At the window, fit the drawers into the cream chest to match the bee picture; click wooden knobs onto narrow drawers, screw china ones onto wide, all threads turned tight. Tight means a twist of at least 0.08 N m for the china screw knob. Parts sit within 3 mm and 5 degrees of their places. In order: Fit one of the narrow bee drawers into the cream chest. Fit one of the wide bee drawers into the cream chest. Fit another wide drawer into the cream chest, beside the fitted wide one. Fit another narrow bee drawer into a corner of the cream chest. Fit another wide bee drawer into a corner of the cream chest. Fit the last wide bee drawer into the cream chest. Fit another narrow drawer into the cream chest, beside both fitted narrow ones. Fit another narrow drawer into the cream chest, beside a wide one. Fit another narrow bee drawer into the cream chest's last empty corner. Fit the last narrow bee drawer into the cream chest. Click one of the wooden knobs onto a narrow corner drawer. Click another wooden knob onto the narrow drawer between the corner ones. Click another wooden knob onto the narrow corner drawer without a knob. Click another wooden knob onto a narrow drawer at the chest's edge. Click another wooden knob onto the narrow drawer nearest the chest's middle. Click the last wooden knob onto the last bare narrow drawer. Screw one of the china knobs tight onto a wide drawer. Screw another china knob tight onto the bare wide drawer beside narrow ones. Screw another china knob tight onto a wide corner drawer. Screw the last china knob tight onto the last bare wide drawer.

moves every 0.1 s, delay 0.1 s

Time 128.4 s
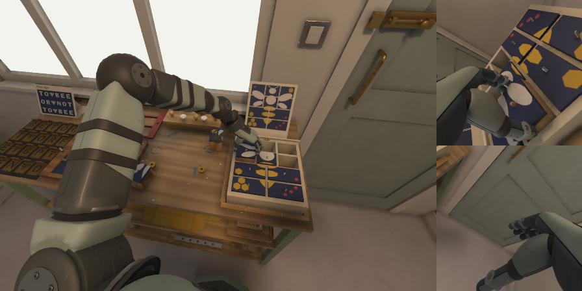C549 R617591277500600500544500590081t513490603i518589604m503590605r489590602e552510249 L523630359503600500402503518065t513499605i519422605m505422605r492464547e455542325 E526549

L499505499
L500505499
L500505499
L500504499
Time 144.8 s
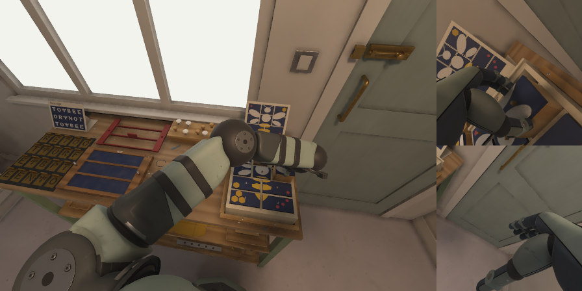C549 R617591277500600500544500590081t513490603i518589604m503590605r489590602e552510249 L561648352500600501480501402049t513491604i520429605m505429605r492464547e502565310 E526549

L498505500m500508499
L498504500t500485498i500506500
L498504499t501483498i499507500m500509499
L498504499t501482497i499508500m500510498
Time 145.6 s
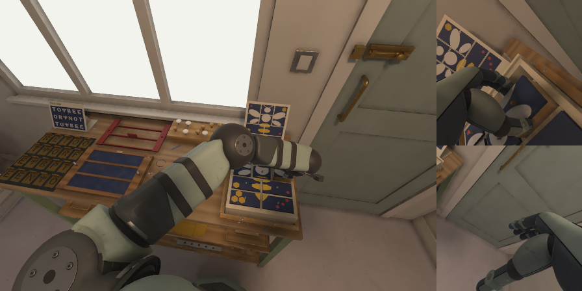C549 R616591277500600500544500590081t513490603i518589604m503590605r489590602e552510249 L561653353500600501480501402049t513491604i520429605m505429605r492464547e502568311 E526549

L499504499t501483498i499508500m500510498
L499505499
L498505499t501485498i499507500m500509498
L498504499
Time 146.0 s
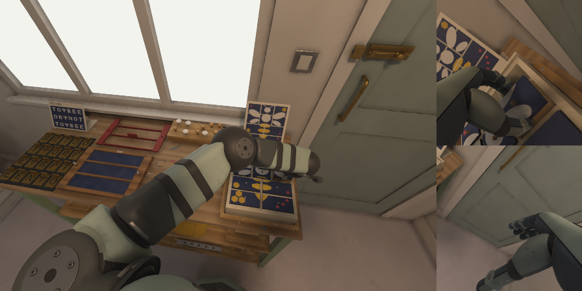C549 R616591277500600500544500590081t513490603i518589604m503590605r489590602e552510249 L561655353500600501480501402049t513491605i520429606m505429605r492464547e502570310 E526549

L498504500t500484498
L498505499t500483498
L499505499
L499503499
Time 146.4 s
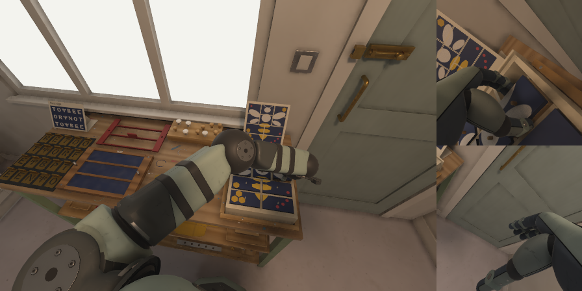C549 R616591277500600500544500590081t513490603i518589604m503590605r489590602e552510249 L561658353500600501480501402049t513491604i520429606m505429605r492464547e503572310 E526549

hold
hold
Lt500488499i500506500m500507499
Lt500496500i500502500m500502500
Lt500501500i500499500m500499500
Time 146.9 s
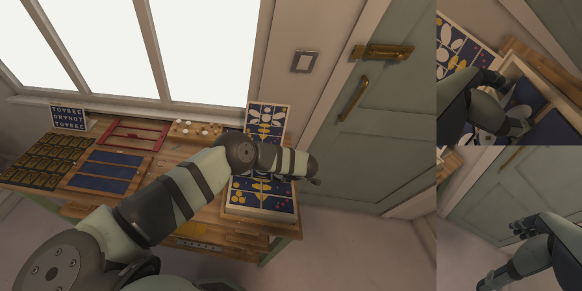C549 R616591277500600500544500590081t513490603i518589604m503590605r489590602e552510249 L561658353500600501480501402049t513491605i520429606m505429605r492464547e503573310 E526549

hold
Lt500501500i500499500m500499500
Li500499500m500499500
Lt500504500i500496500m500497500r500500501
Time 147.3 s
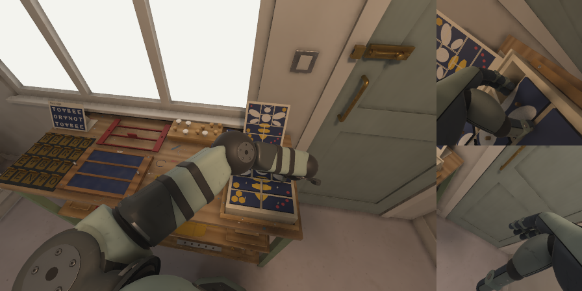C549 R616591277500600500544500590081t513490603i518589604m503590605r489590602e552510249 L561658353500600501480501402053t513493605i520428606m505428605r492464547e503573310 E526549

Lt500505500i500495500m500495500r500501504
Lm500496500
Li500499500m500498500r500501505
Lr500501504
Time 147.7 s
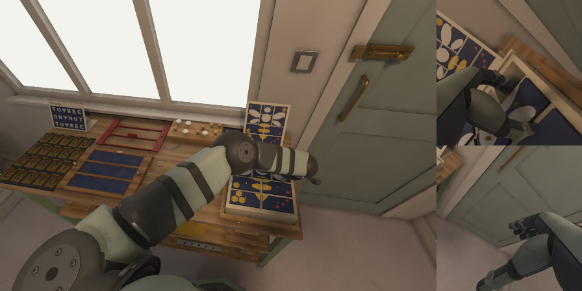C549 R617591277500600500544500590081t513490603i518589604m503590605r489590602e552510249 L561658353500600501480501402062t513497605i520423606m505423605r492465551e503572310 E526549

Lr500501504
L498495499
L498482499
L498468500499500500500
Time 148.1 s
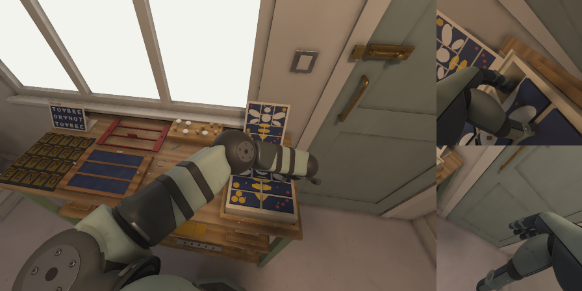C549 R616591277500600500544500590081t513490603i518589604m503590605r489590602e552510249 L561657353500600501480501402062t513498605i520423606m505423605r492466555e503572310 E526549

L498458500
L498454500
L498459500
L499469499499500500500
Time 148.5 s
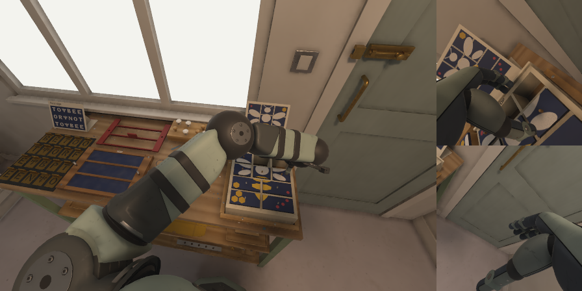C549 R617591277500600500544500590081t513490603i518589604m503590605r489590602e552510249 L561640353500600500480500402062t513498605i520423606m505423605r492466555e500561311 E526549

L498484500
hold
hold
hold
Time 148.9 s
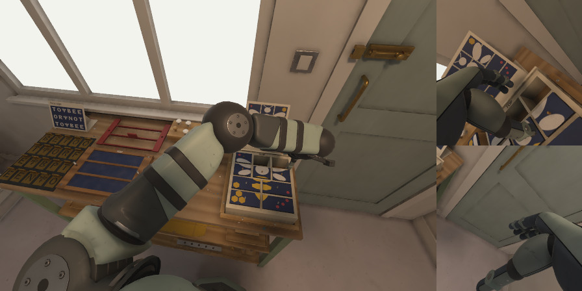C549 R617591277500600500544500590081t513490603i518589604m503590605r489590602e552510249 L561634353500600499480499402062t513498605i520423606m505423605r492466555e499556311 E526549

L499499499
hold
B500501497
B499505488
B498510475
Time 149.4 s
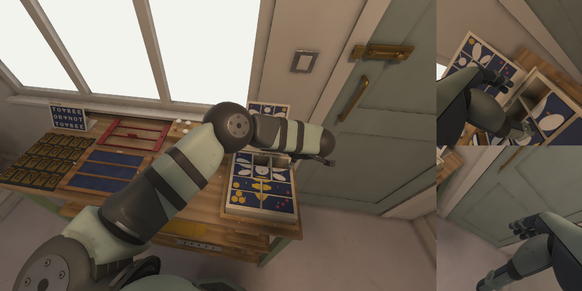C549 R617591277500600500544500590081t513490603i518589604m503590605r489590602e552510249 L561634353500600499480499402062t513498605i520423606m505423605r492466555e499556310 E526549

L497499499 B497515462
B497520450
B497524440
B496527432
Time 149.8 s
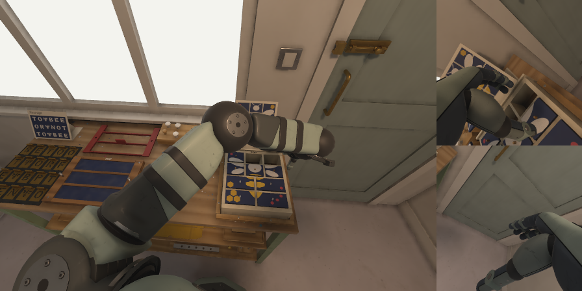C549 R616591277500600500544500590081t513490603i518589604m503590605r489590602e551510249 L561634353500600499480499402062t513498605i520423606m505423605r492466555e498555311 E526549

B496529426
B496531422
B496532420
B496532420
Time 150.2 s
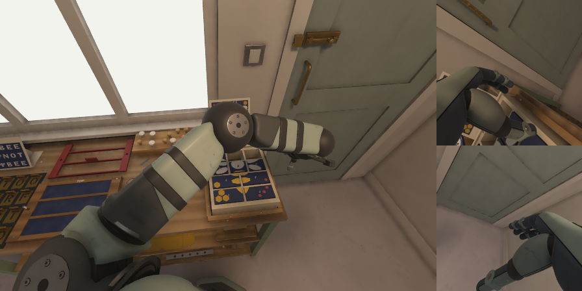C549 R616591277500600500544500590081t513490603i518589604m503590605r489590602e552510249 L561634353500600499480499402062t513498605i520423606m505423605r492466555e499556311 E526549

B496531422
B496529427
B496527434
B496523442
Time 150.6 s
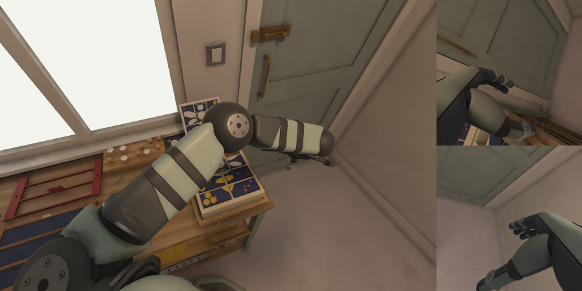C549 R617591277500600500544500590081t513490603i518589604m503590605r489590602e552510249 L561634353500600499480499402062t513498605i520423606m505423605r492466555e499556311 E526549

B497519452
B498514464
B499509476
B499504489
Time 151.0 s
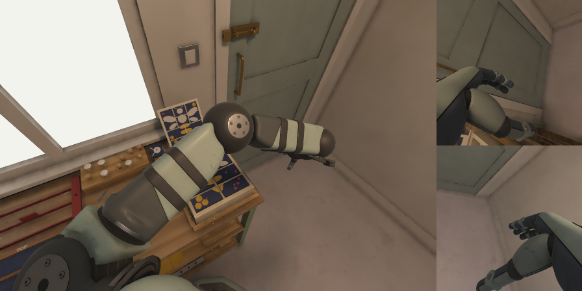C549 R617591277500600500544500590081t513490603i518589604m503590605r489590602e553510249 L561634353500600499480499402062t513498605i520423606m505423605r492466555e500556311 E526549

hold
hold
hold
hold
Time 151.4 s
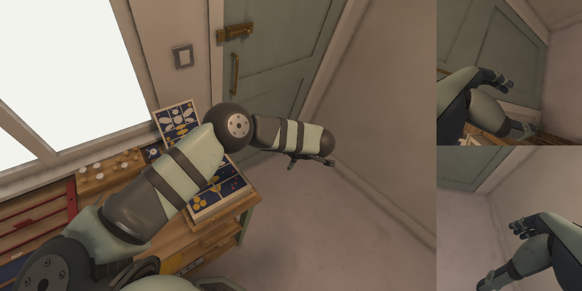C549 R617591277500600500544500590081t513490603i518589604m503590605r489590602e552510249 L561634353500600499480499402062t513498605i520423606m505423605r492466555e499556310 E526549

hold
E507503
E529513
E557526
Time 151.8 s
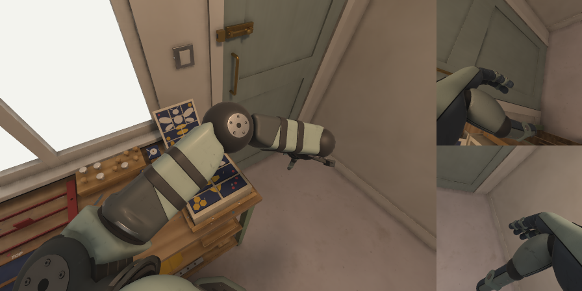C549 R617591277500600500544500590081t513490603i518589604m503590605r489590602e552510249 L562634353500600499480499402062t513498605i520423606m505423605r492466555e499556310 E526549

E577536
E576536
E554525
hold
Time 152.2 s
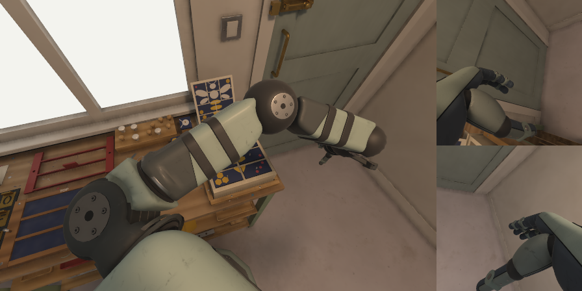C556 R624589246500600500566500576081t513490603i518589604m503590605r489590602e554508235 L590632333500600499455499411062t513498605i520423606m505423605r492466555e519554309 E541556

hold
hold
hold
hold
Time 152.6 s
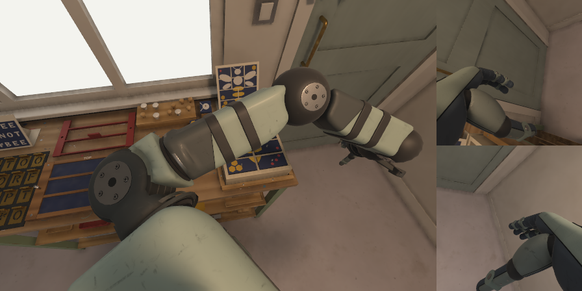C558 R625589234500600500573500569081t513490603i518589604m503590605r489590602e554507230 L600631324500600499446499416062t513498605i520423606m505423605r492466555e527553306 E547558

hold
L483501506500499500500t500502500i500498500m500498500
L468502513500497500500t500506500i500495500m500494500
L455502519500495500500t500508500i500492500m500492500
L449503520500493500500
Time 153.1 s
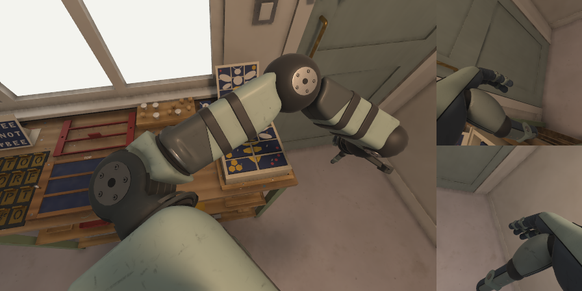C558 R625589234500600500573500569081t513490603i518589604m503590605r489590602e554507230 L592632327500600500449500414070t513502605i520419606m506419605r492466555e523550312 E547558

L447504521500492500500
L448504520500492500500
L449503520500491500500
L449504520500491500500e471497525
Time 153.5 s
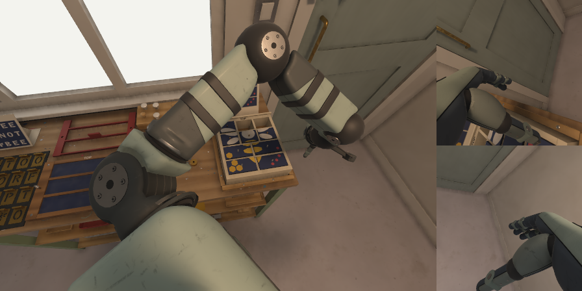C558 R625588233500600500573500569081t513490603i518589604m503590605r489590602e555507230 L571634336500600500458500409079t513506605i520415606m506415605r492466555e513545323 E547558

L448504521500490501500e471499524
L448504521500490501500
L448504520500489500500
L449504519500489500500
